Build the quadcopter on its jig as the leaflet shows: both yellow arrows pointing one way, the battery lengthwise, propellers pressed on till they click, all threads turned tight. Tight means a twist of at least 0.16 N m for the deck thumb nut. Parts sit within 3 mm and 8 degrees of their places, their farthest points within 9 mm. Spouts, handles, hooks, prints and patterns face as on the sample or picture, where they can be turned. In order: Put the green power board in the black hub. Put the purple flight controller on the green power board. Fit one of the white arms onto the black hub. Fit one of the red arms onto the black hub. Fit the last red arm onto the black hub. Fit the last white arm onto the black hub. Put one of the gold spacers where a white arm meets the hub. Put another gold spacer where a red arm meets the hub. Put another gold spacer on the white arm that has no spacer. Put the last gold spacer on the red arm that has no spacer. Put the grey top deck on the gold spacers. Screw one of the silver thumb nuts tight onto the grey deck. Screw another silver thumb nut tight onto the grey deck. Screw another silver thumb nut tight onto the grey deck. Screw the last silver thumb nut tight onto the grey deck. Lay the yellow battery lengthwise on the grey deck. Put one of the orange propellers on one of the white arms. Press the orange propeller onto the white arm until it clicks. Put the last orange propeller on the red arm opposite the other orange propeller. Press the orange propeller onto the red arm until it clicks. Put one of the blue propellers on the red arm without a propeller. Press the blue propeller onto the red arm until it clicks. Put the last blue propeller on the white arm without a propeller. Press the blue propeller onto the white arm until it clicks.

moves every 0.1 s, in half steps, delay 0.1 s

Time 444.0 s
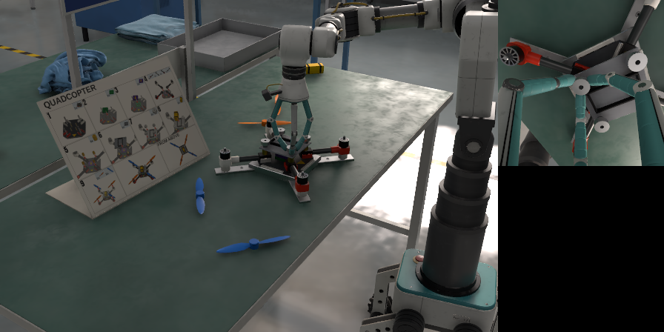C529 R526682603500600500498500600018t500484699i513508699m486507699e567621685

R504496503500500500500m518493493
hold
hold
R504498501500496500500t500506498i490495497m509496497
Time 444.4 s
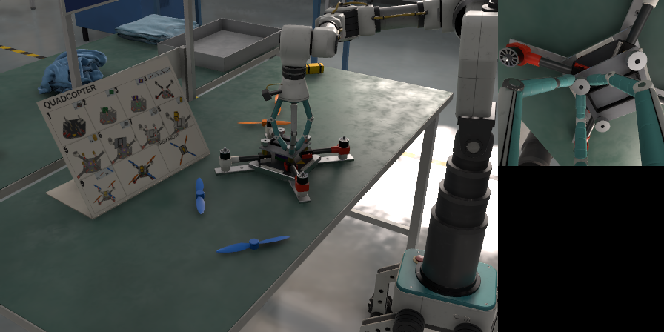C529 R526682603500600500499500600018t500484699i513508699m486508699e567621685

R504496501500492500500t500501500i499500500m500500501
R502494500500472500500t500499500i501501500m499501500
R502494500500448500500t500499500i501501500m499501500
R502494500500412500500t500498499i501501499m499501499
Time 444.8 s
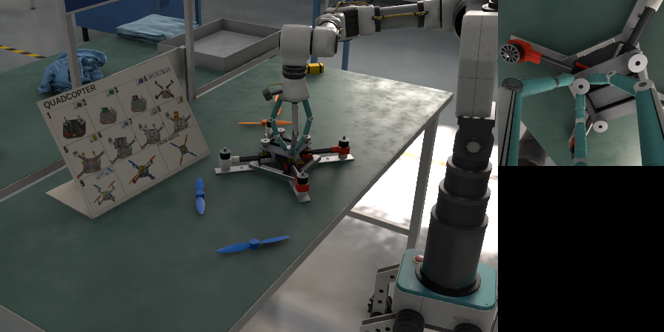C529 R526682603500600500491500600022t500482699i515509700m484508700e567621685

R502496500500382500500t500498500i502501500m498501500
R502496498502362500500t500498500i502501500m497502500
R500498498502354500500m498501500
R500498498500352500500e498482502
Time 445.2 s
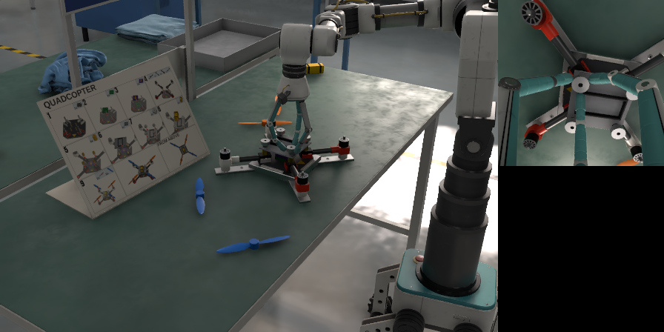C529 R526682604500600500432499573027t500480699i516510699m482510699e567619685

R500498498500352498500t500499500i502501500m500501500
R502498500500352498500
R502498498500352500500m499501500
R502498498500352500500t500499500i501500500
